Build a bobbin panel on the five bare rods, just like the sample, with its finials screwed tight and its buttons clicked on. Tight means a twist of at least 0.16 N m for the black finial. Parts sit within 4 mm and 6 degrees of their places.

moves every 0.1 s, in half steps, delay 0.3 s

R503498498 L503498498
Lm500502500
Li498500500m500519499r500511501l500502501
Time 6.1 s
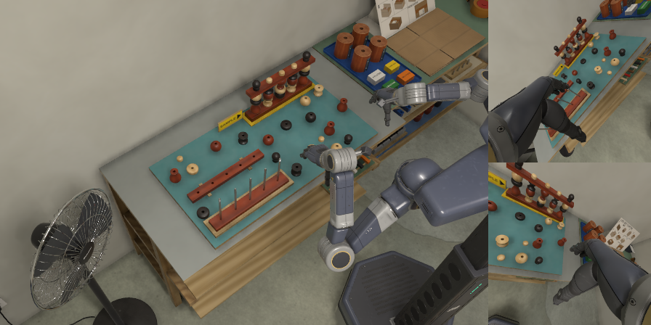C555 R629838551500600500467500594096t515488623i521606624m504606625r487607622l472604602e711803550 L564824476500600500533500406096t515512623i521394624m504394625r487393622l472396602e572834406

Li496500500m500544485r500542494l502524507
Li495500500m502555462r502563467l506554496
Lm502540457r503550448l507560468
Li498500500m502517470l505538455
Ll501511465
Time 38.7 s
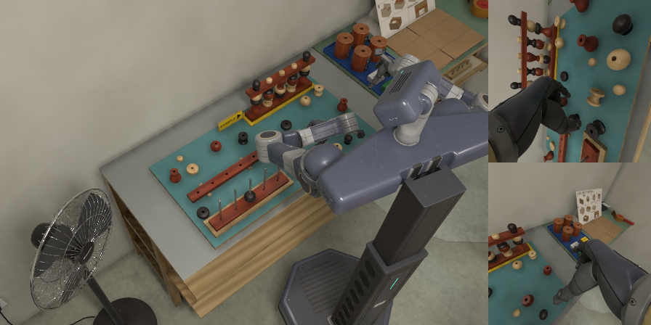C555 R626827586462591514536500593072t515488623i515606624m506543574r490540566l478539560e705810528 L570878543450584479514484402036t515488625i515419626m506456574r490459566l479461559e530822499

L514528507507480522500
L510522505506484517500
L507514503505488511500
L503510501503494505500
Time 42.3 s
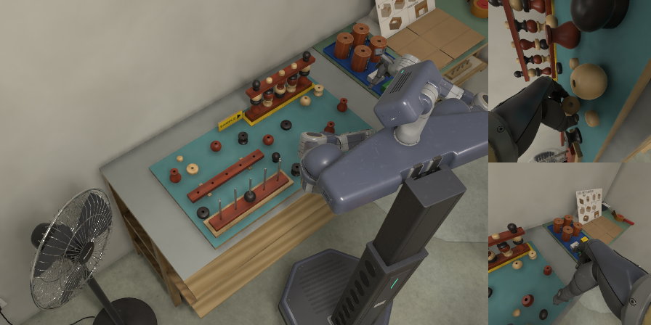C555 R627827586462591514536500593072t515488623i515606624m506543574r490540566l478539560e705810529 L575895546434569470539498408017t515476624i515433625m506456566r490459559l478460554e554827501

L466442469493518471500t501490498i502511497m500499498l500499498
L466442469493516471500t501488498i501512497r500499498
L465444468493516471500t501487497i501513497m500500498e405484456
L465446470494518468500i501512497l500500499e410482448
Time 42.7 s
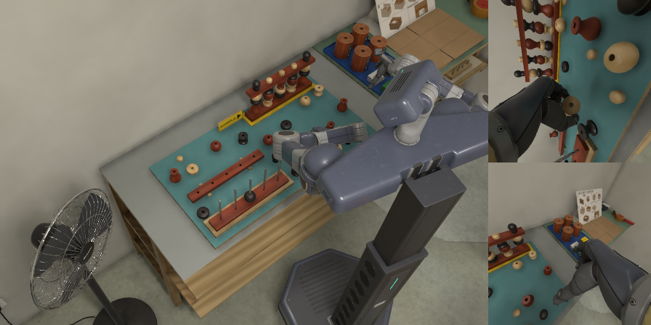C555 R626827586462591514536500593072t515488623i515606624m506543574r490540566l478539560e705809528 L568883541445580475526488404017t515476624i516433625m506456565r490458558l478459553e529824497

L463448472494518468500e418486439
L462448470493518471500r499499499e426490433
L462448470493518471500e435490428
L465450470494518468500e443492422
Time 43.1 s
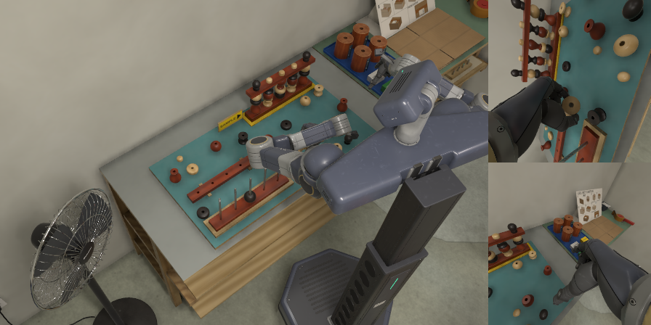C555 R626827586462591514536500593072t515488623i515606624m506543574r490540566l478539560e705810528 L560870534464591478507479403017t515476624i515433625m506455563r490458557l478459551e509821485

L465452470494518468500e452494421
L463454472492518469500e461496425
L461454473492516469500e469496425
L463456472492516469500
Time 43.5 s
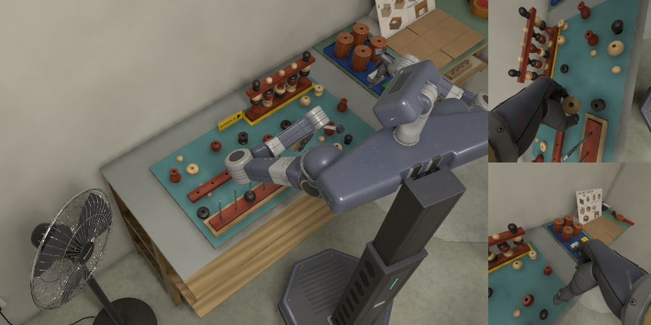C555 R626827586462591514536500593072t515488623i515606624m506543574r490540566l478539560e705810528 L553860528481596477490475404017t515476624i515433625m506455563r489457556l478459551e496819468

L463460472493518471500
L462462470495518470500
L462464470494518468500
L463468469492518469500
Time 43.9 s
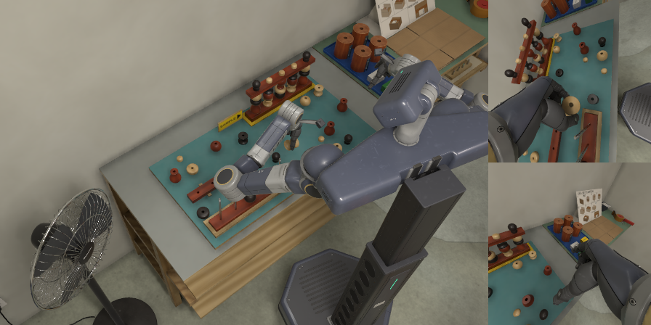C555 R626827586462591514536500593072t515488623i515606624m506543574r490540566l478539560e705810528 L546850522500596474471475408017t515476624i515433625m506455563r489457556l478459551e491819452

L462472470492518469500
L461478468492520469500
L460484466492520469500
L457496466495518470500e504506481
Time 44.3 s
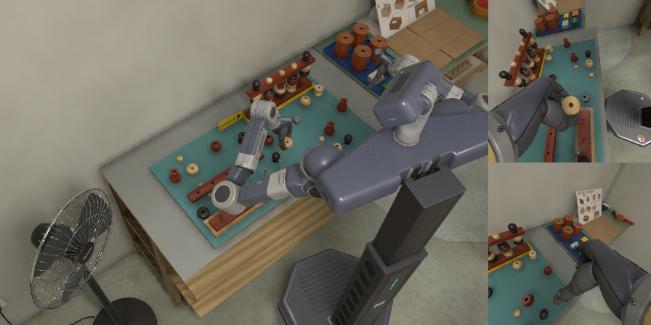C555 R626827586462591514536500593072t515488623i515606624m506543574r490540566l478539560e705810528 L538843516519593468453480414017t515476624i515433625m506455563r489457556l478459551e491821442

L457508466495518470500e504506483
L459518465493518471500e498496485
L460524466493516474500e489480486
L468522473494512480500e489480490
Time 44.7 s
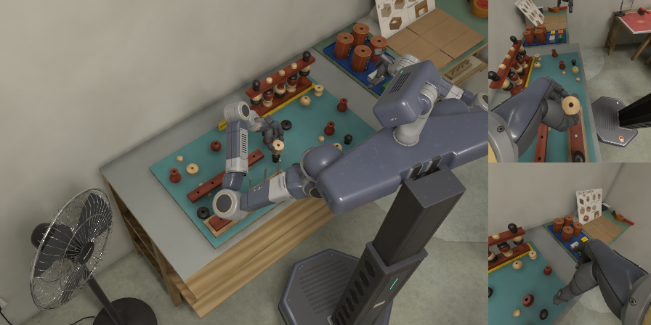C555 R626827586462591514536500593072t515488623i515606624m506543574r490540566l478539560e705810528 L529840508535585460438490422017t515476624i515433625m506455563r489457556l478459551e492823438

L479516482497508488500e493488497
L489512490498506494500e497494502
L496508493
L500504496
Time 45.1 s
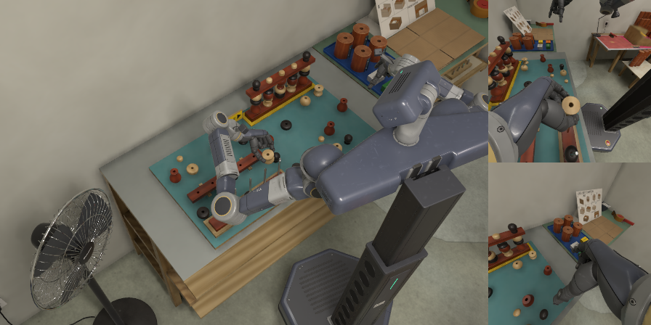C555 R626827586462592514536500593072t515488623i515606624m506543574r490540566l478539560e705810528 L521845501546575452428499430017t515476624i515433625m506455563r489457556l478459551e491820435

L501502497500500500500
hold
hold
L502498499
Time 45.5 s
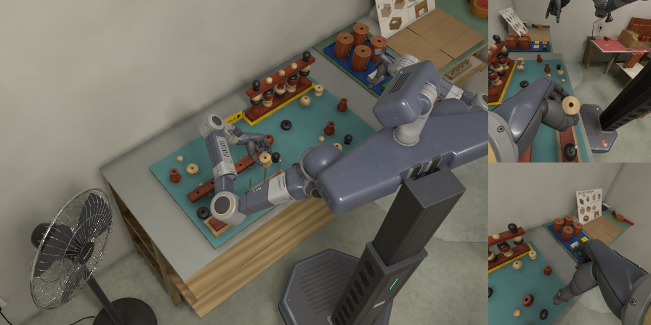C555 R626827586462591514536500593072t515488623i515606624m506543574r490540566l478539560e705810528 L520846501546574451427500431017t515476624i515433625m506455563r489457556l478459551e491820435

hold
L503498501
L504498500t500489498i502511498
Lt499493499i501507499
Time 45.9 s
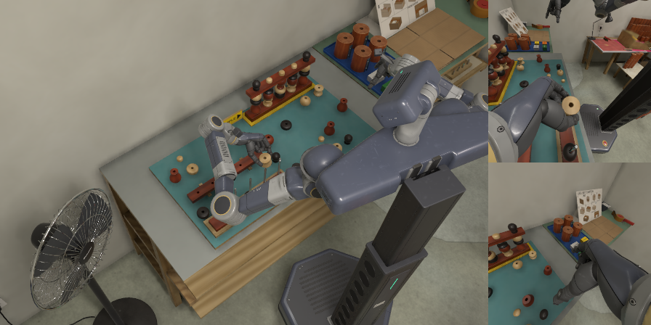C555 R626827586462591514536500593072t515488623i515606624m506543574r490540566l478539560e705810528 L520846501546574451427500431017t515476624i515433625m506455563r489457556l478459551e491820435

Lt499494499i501506499m500500501r500500501l501500501
Lt500494499m500500502r500501502
Ll501501502
L501504497501500502500t501494499m500500502
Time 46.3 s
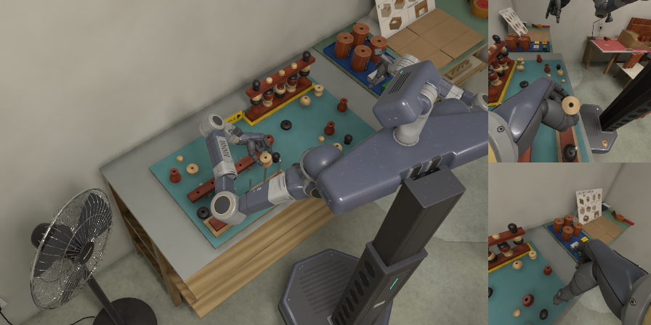C555 R626827586462591514536500593072t515488623i515606624m506543574r490540566l478539560e705810528 L521846501546574451427500431018t514477624i515433626m506455563r489457556l478459551e491820435

L502512496504500510500
L501516494506500513500
L503518493506500513500
L501522494505500511500
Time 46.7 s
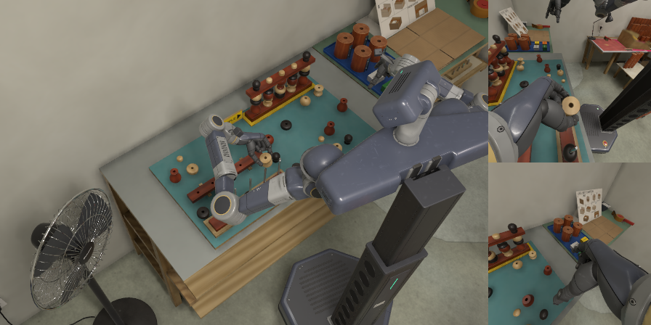C555 R626827586462592514536500593072t515488623i515606624m506543574r490540566l478539560e705810528 L521848501544576452427498431018t514477624i515433626m506456565r490458558l478459553e491820435

L500524496
L502536499
L502558499t502493499r500500501e510516501
L501578497t501497500i500503500e513520501
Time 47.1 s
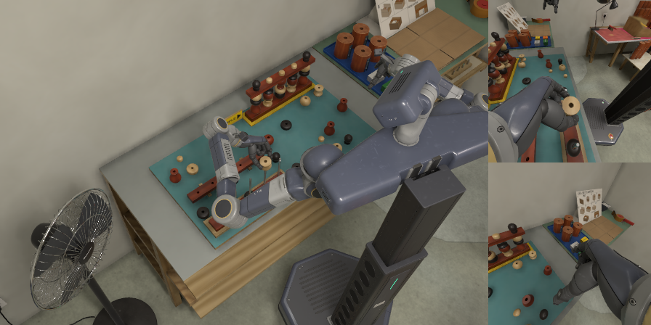C555 R626827586462591514536500593072t515488623i515606624m506543574r490540566l478539560e705810528 L520853500538581455428495431017t514476624i515433625m506456566r490458558l478459553e492821432

L499598498t498494499i500505499e519530504
L502598499t498492498i500506498m500501500r500500499l500499499e521530508
L502592499t500493499i501506498m500500499r500499498e519526511
L501578497
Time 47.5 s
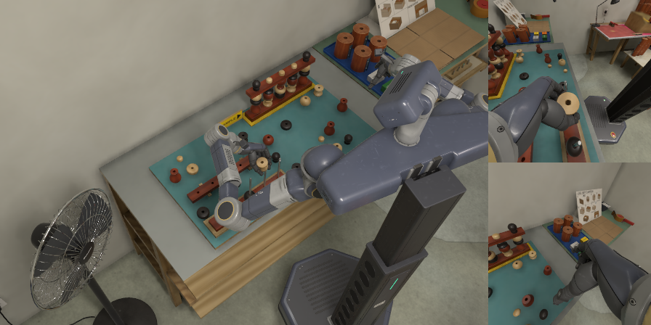C555 R626827586462591514536500593072t515488623i515606624m506543574r490540566l478539560e705810528 L521869500538580454428495431009t516471624i516439625m506456565r490458559l478460553e495826433

L501540497t500496499i501505499r500500499
L501510497t500496499i501506499
Lt500495499i501507498m500500499
L499498498500500500500t500497499i500505498
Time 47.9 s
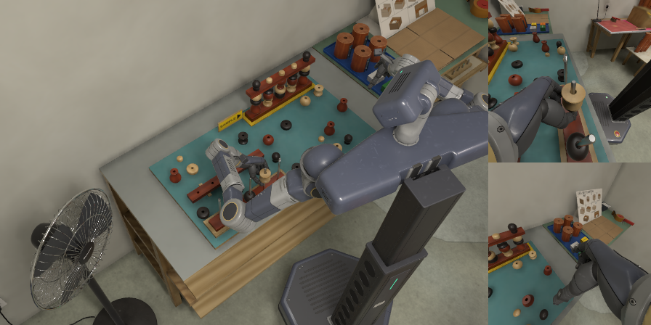C555 R626827586462591514536500593072t515488623i515606624m506543574r490540566l478539560e705810528 L521885500538580454427495431000t516465622i517443623m506456564r490457557l478459552e499831435

Lt501500500i500501499m500499500
L501500497t500501500i500499500m500500501
L501508497t500502500i500498500
L501514497t500502500i500499500
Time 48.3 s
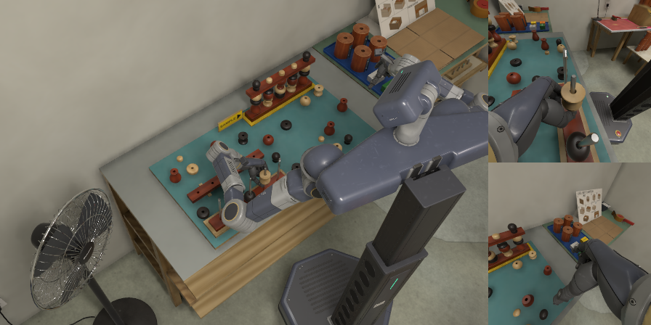C555 R626827586462591514536500593072t515488623i515606624m506543574r490540566l478539560e705810528 L521885500538580454427495432000t515463622i516443623m507455564r490458557l478459552e499831435

L502518499
L502518499
L501516497
L501514497t500505500i500496500
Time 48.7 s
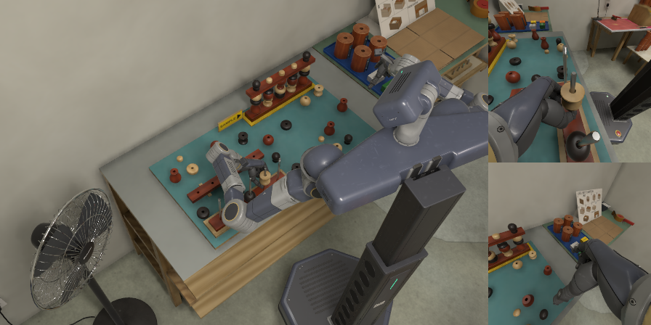C555 R626827586462591514536500593072t515488623i515606624m506543574r490540566l478539560e705810528 L521887500538580454427495431002t515465622i516441624m507456565r490458557l478459552e499832435

L502508499t500514501i499486501m500501503r500501504l500500502
Lt500515502i499485502m500502504l501503503
Lt500511502i499489501m500500506l500501503
Lm500500506r500500502
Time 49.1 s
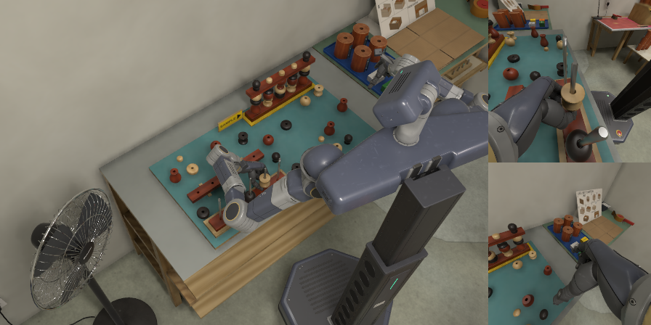C555 R626827586462591514536500593072t515488623i515606624m506543574r490540566l478539560e705810528 L521891500538580454427495431006t515468622i516439624m507456565r490458557l478459552e500833436

Lt500503500i500498500m500499505r500500502l500500502
Lt500501500r500500502
Lm500500502r500500502l501500502
Lr500500502l501500502
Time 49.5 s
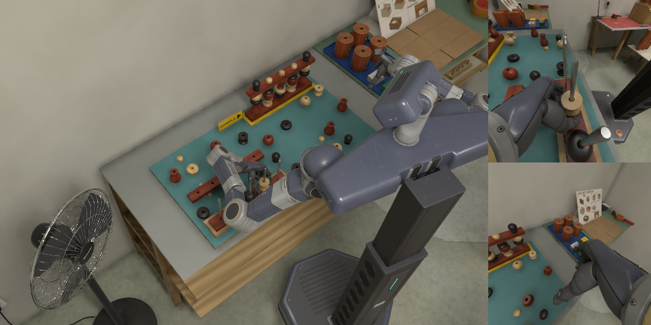C555 R626827586462591514536500593072t515488623i515606624m506543574r490540566l478539560e705810528 L521891500538580454427495431026t515482624i515425625m507457572r490459562l478460555e500833436

Lr500500502
Lm499500500
Lr500501501l500500501
hold
L499498498t500502500i500498500r500501501
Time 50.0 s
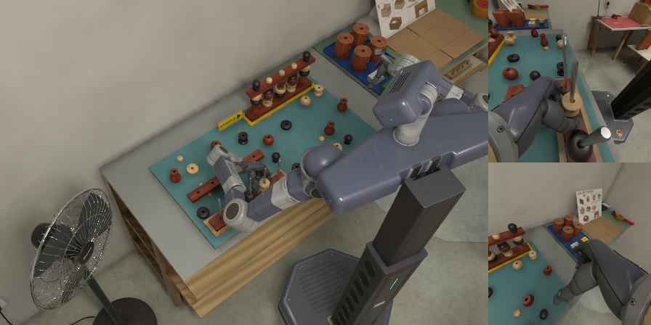C555 R626827586462591514536500593072t515488623i515606624m506543574r490540566l478539560e705810528 L521891500538580454427495431027t515483624i515424625m506457575r490459565l479460558e500833436

L495498503
L494498509m501500500
L492496510
L493496507
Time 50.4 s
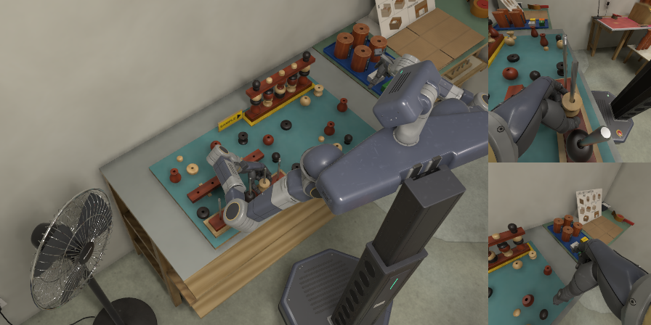C555 R626827586462591514536500593072t515488623i515606624m506543574r490540566l478539560e705810528 L521891500538580454427495431028t515483624i516423625m506457574r490460566l478461559e500833437

hold
L500500500
hold
hold
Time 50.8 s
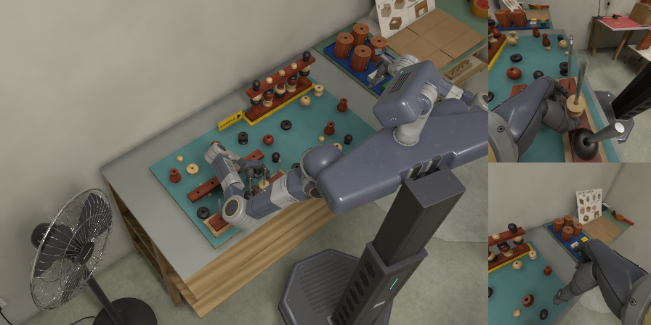C555 R626827586462592514536500593072t515488623i515606624m506543574r490540566l478539560e705810528 L519890502538580454427495431030t515484624i516423625m507457574r490460566l478460559e499832439

hold
hold
L501500497
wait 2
L486488516
L474478538501496502500t500504500i499495500
L478476566502486503500t500506500i499493500e485478547
L489480587505478504500i500494500e490482551
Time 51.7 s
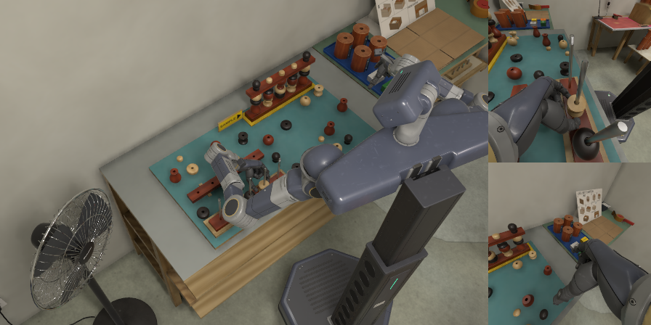C555 R626827586462591514536500593072t515488623i515606624m506543574r490540566l478539560e705810528 L518890504538580454427495431030t515484624i516423625m507457574r490460566l478460559e499831440

L502486596507472507500e499492543
L514494596508466509500e507502533
L523498592508464509500t500501500e510504527
L527502587508464509500e511506524
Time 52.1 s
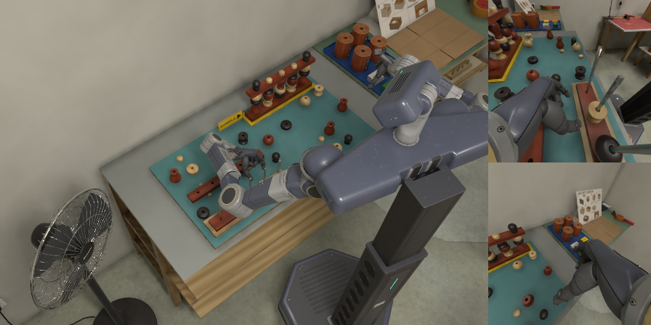C555 R626827586462592514536500593072t515488623i515606624m506543574r490540566l478539560e705810528 L515886522541583463439495421039t515490624i515416625m507457574r490460566l478460559e497828451

L529504586508464509500
L531506585508464509500
L531506582508466509500
L527506575508470509500
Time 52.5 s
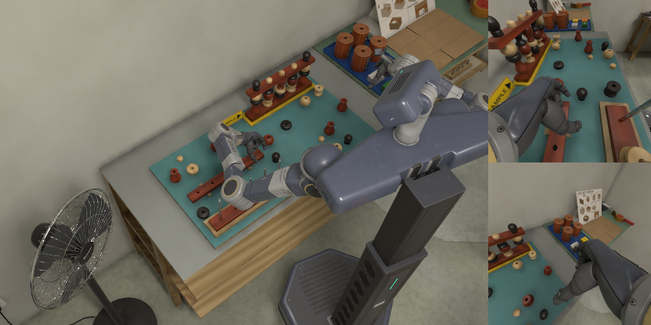C555 R626827586462591514536500593072t515488623i515606624m506543574r490540566l478539560e705810528 L519886541544587477459496409040t515491624i515416625m507457574r490460566l478460559e499829456

L519506556507476507500
L514506536503482505500
L509504518502490503500
L505504508
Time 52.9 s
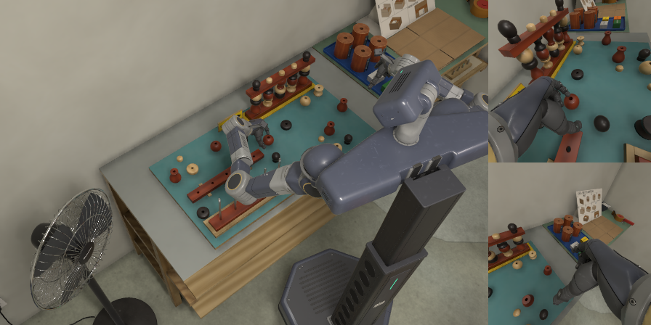C555 R626827586462591514536500593072t515488623i515606624m506543574r490540566l478539560e705809528 L525888560541591492484499401040t515491624i515416625m507457574r490460566l478460559e502830462

L501504502503498501500
hold
hold
L501498497
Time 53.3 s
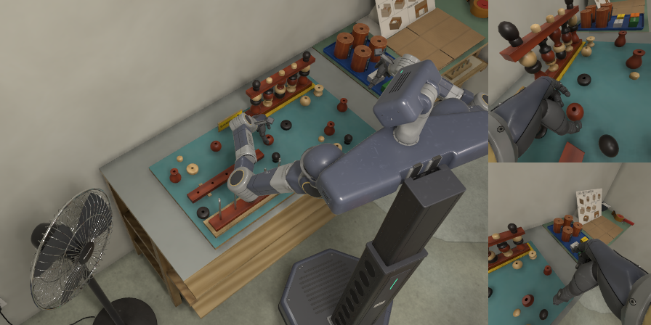C555 R626827586462591514536500593072t515488623i515606624m506543574r490540566l478539560e705809528 L527889564540591495488500401040t515491624i515416625m507457574r490460566l478460559e503831464

L501502497
L501518497e503500508
L501536497t500496500i500504500
L502538499t500495500i500505500
L503532498t500495500i500505500
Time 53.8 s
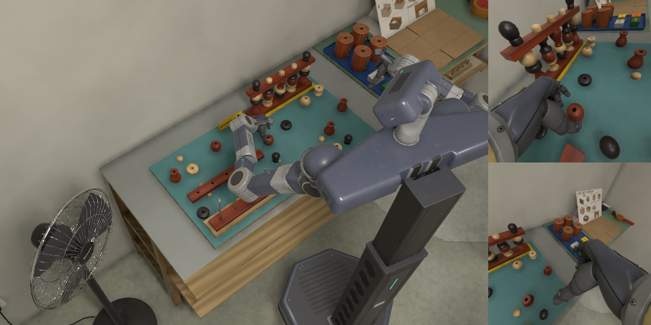C555 R626827586462591514536500593072t515488623i515606624m506543574r490540566l478539560e705810528 L526890564540591496489501401040t515491624i515416625m507457574r490460566l478460559e503831464

L501518497t500496500i500505500
L501506497t500497500i500505500
L501500497t500497500i500505500
Lt500496500i499505500
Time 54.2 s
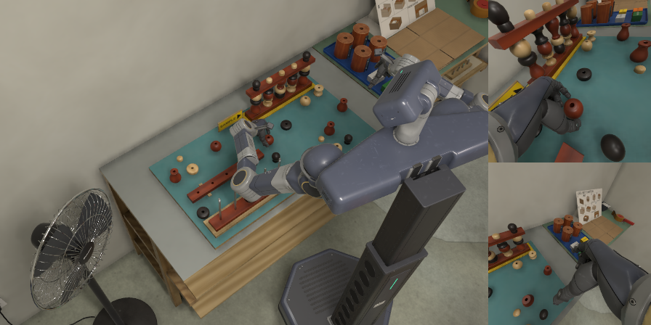C555 R626827586462591514536500593072t515488623i515606624m506543574r490540566l478539560e705810528 L527898564540591496488500401032t515486624i515421625m507457574r490460566l478460559e506833465

Lt500499500i500501500
Lt501495499i501505499m500500499r500500499
Lt501490498i502510498m500500497r500500497l501500497
Lt501487498i501512498
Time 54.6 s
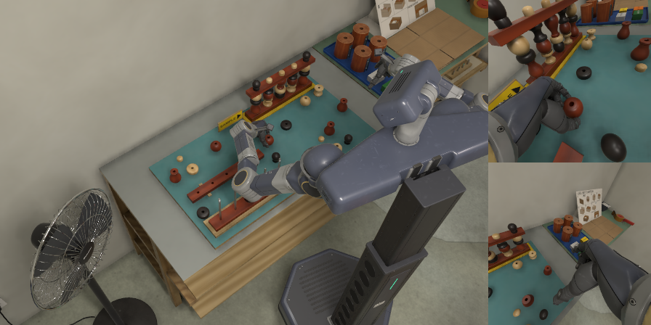C555 R626827586462591514536500593072t515488623i515606624m506543574r490540566l478539560e705810528 L527899564540591496488500401028t515484624i515425626m507457574r490460566l478460559e506833465

L500494496m500500497r500500497
L500474488500502500500t501487499i501513498m500500497r500500497l501500498
L498452475500508500500m500500497l500500498
L495436451500518500500m500500497r500500497l500500498e468482466
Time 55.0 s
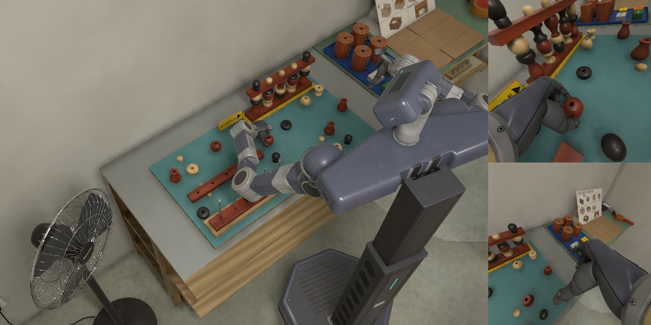C555 R626827586462591514536500593072t515488623i515606624m506543574r490540566l478539560e705810528 L527899564540591496488500401027t515483624i515426625m507457572r490460563l479460557e506833465

L494426431500526500500t500487498m500500497l500500498e464480454
L492426420500528500500m500500497r500499497l500499498e468482449
L494428416499530498500e473482451
L493430414499532498500t501487498m500500497r500499498l500499498e478480455
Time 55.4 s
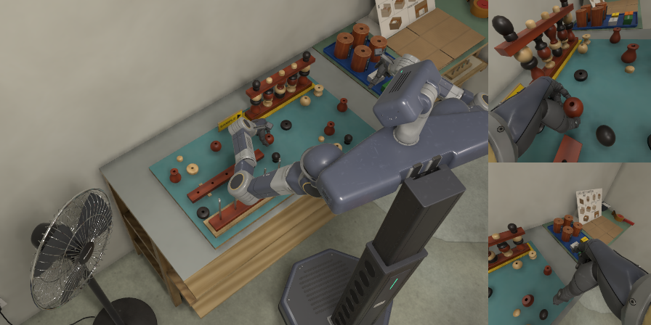C555 R626827586462591514536500593072t515488623i515606624m506543574r490540566l478539560e705810528 L526888556539592492479500402027t515483625i515426625m507456568r490460560l479460554e500830457

L494432413499532498500e479478456
L494432413499532498500e480476458
L494432413500532500500m500499499r500499499l500499499e481476460
L493432412500532500500e482474461
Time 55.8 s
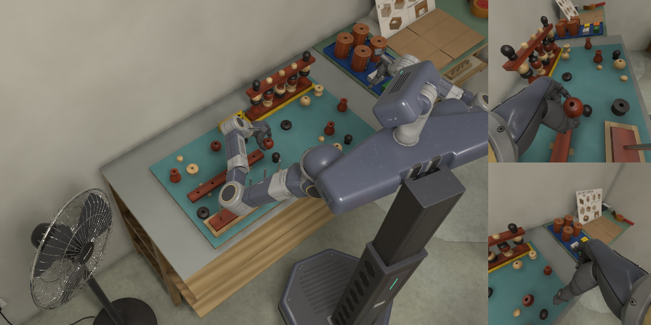C555 R626827586462591514536500593072t515488623i515606624m506543574r490540566l478539560e705810528 L524870535536592482455501411027t514483624i515426625m507456564r490459557l478459552e495826445

L493434412499534498500e485472465
L493438414499532498500r499499499
L495446418499530498500
L496468434499524498500
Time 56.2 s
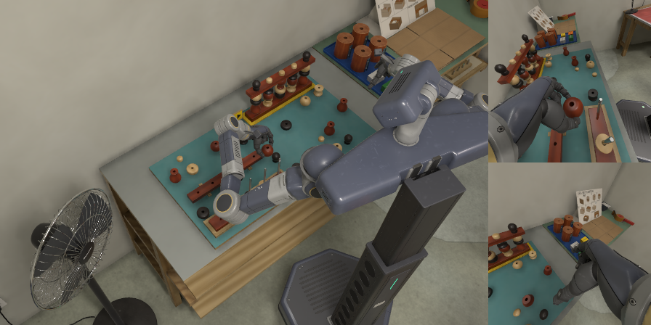C555 R626827586462591514536500593072t515488623i515606624m506543574r490540566l478539560e705810528 L522856516531592475435501424027t514483624i515426625m507456563r490458556l478458551e491821435

L497488454499518498500
L498502478
L500510493
L502508499498502501500
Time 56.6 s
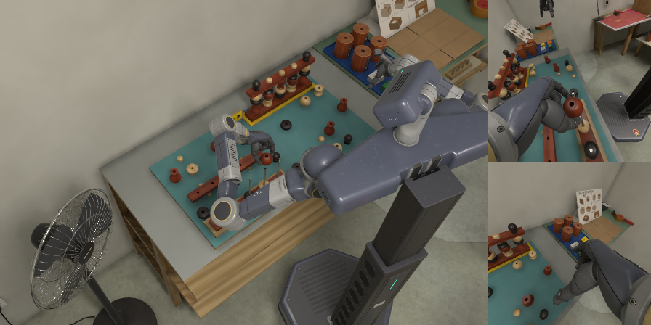C555 R626827586462591514536500593072t515488623i515606624m506543574r490540566l478539560e705810528 L521848501526591469423501437027t514483624i515426625m507456563r490458556l478458551e491818428

hold
hold
L501498497
L501500497
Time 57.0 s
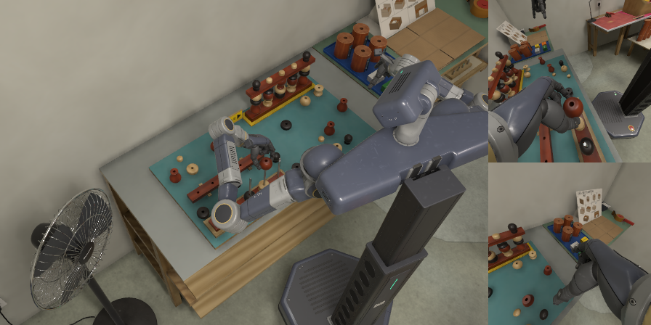C555 R626827586462592514536500593072t515488623i515606624m506543574r490540566l478539560e705810528 L521850501525591468422500438027t514483624i515426625m507456563r490458556l478458551e491819428

L500508500
L499518503e499500503
L501520502
L500520500
L502528499
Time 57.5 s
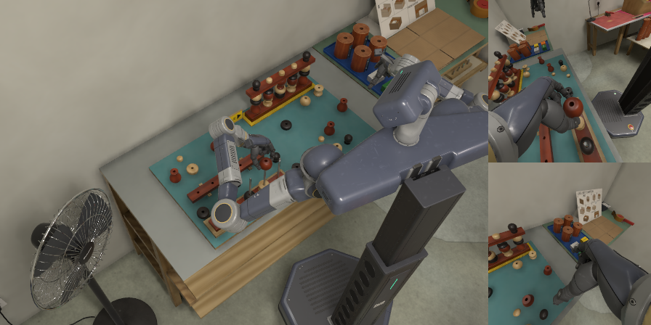C555 R626827586462591514536500593072t515488623i515606624m506543574r490540566l478539560e705810528 L521851501525591468422500438027t514483624i515426625m507456563r490458556l478458551e491819428

L502540499
L501560497498498501500
L499574498e514524500
L502576499e514522503
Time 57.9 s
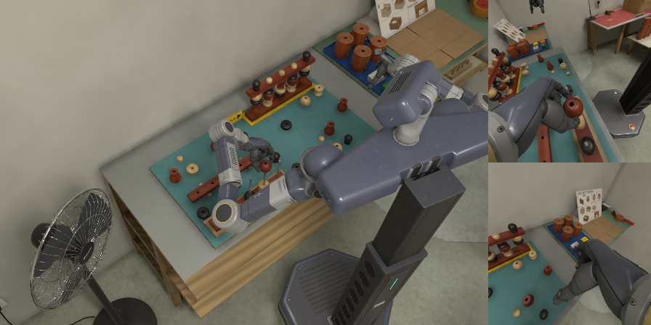C555 R626827586462592514536500593072t515488623i515606624m506543574r490540566l478539560e705810528 L521858501525591468422500438027t514483624i515426625m507456563r490458556l478458551e493822428

L502570499e515520505
L501552497
L501534497t501490498i501510498
L502518499t500497500i500503500
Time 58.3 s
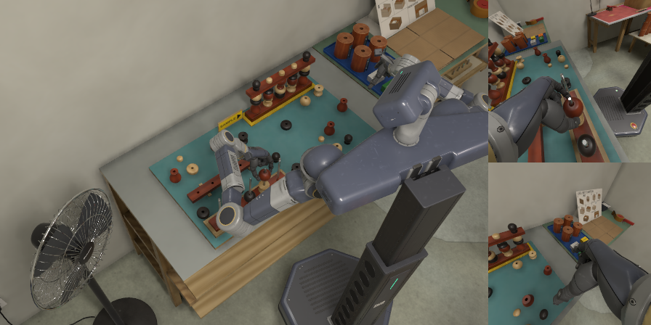C555 R626827586462592514536500593072t515488623i515606624m506543574r490540566l478539560e705809528 L521874501526591467422499437027t515483624i515426625m507456563r490458556l478458551e496827429

L502506499t500501500i500499500
Lt500502500i500498500
Lt500503500i500497500
Lt500504500i500496500
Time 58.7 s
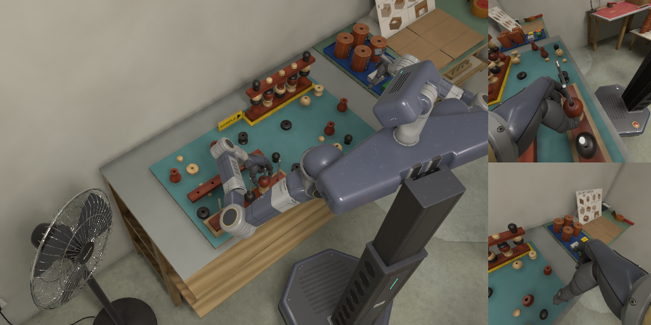C555 R626827586462591514536500593072t515488623i515606624m506543574r490540566l478539560e705810528 L521881501525591467422499437029t514484625i515425626m507456563r490458556l478458551e498829429

Li500495500m500501505r500500503l501502504
Lm500500506r500501503l500501503
Lt501501500m500500507r500502507l501502506
L494488509m500500506r500500504l500501503
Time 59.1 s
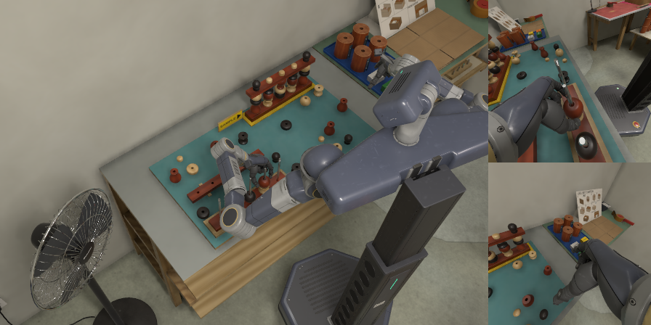C555 R626827586462591514536500593072t515488623i515606624m506543574r490540566l478539560e705810528 L521881501525591467422499437034t514487624i515421625m507456563r490458556l478458551e498829429

L485472521t501498500i500501500m500500505r500501506l501501505
L493462545500496500500t500495500i500505500
L511458569500492500500
L535468580502488499500t499500500i500501500e488488560
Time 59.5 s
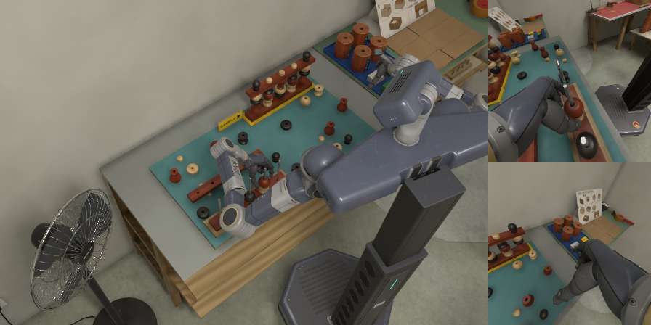C555 R626827586462591514536500593072t515488623i515606624m506543574r490540566l478539560e705809528 L520879503525591467422499438036t515488624i515419625m507456572r490459562l478461557e496827431

L555484579502484499500t500496499i500505499e497496554
L568498573500482500500t500498500i500502500e508506550
L576506567501482502500t500496500i500505500e514512548
L580510565503482501500t500500501i500500501e517514546
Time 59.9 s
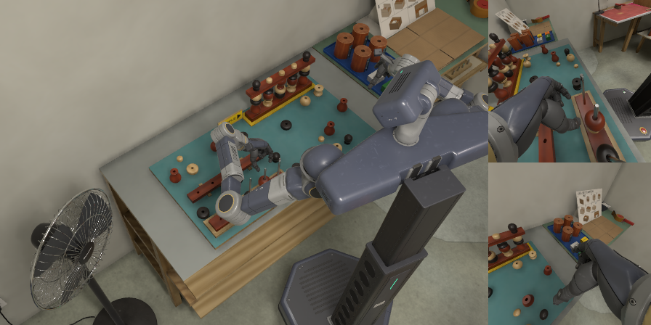C555 R626827586462592514536500593072t515488623i515606624m506543574r490540566l478539560e705810528 L524872518528591469427500432031t515485625i515423625m507456574r490460566l479461559e494825443

L580514563502482499500i500499500e520514549
L580514563500482500500t500501500i500498500e521512551
L580514563501482502500e523508554
L579514564503482501500e526506555
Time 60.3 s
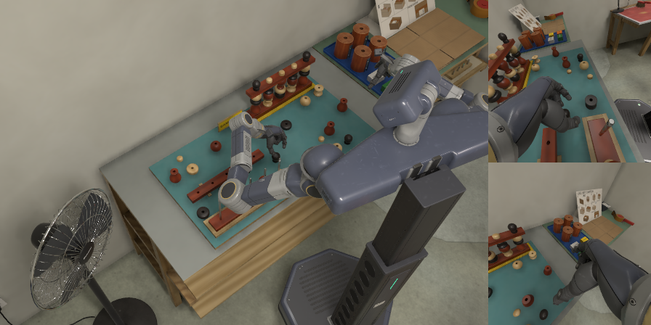C555 R626827586462591514536500593072t515488623i515606624m506543574r490540566l478539560e705810528 L541873534532591473436500423026t515482625i515426626m507456574r490460566l479461559e497828454

L579514564502482499500e529504557
L580514563502482499500e533502559
L580514563503482501500e537498562
L578514562501480502500e543496563
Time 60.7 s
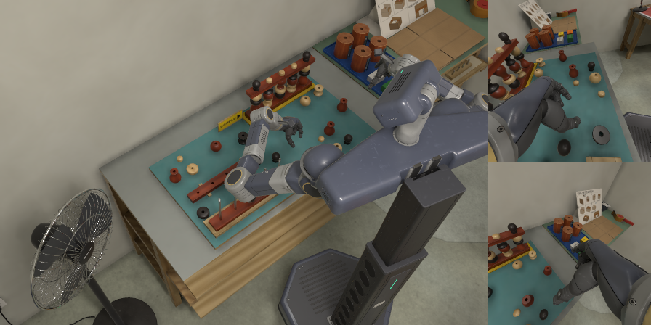C555 R626827586462592514536500593072t515488623i515606624m506543574r490540566l478539560e705810528 L558876549535591478447499415027t515482625i515425625m507456574r490460566l479461559e503829467

L578514562501480502500e548494564
L577516560503482501500e552492562
L573516558503484501500e555490560
L556512547502486499500e550490549
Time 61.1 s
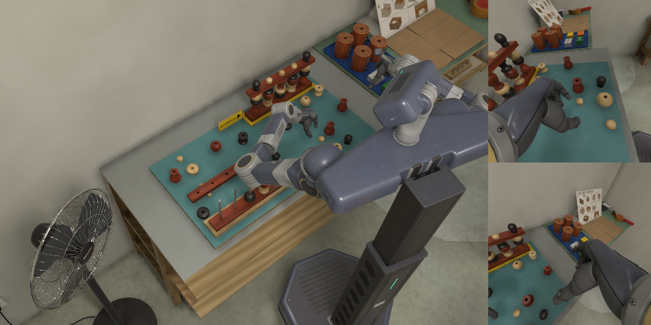C555 R626827586462591514536500593072t515488623i515606624m506543574r490540566l478539560e705810528 L579880566537591483461499408027t515482625i515425625m507456574r490460566l479461559e512828482

L538510530502490499500
L521508518503494501500
L510506508501496502500
L504504502
